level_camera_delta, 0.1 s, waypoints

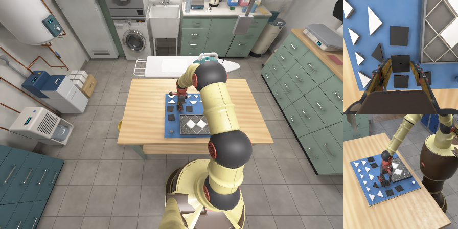R 74 866 597, 0 100 1, 1 1 -100, 58. Base. Camera 1805, 0 86 51, 100 0 0

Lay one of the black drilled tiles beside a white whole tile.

R511477448499477500495 B500500500
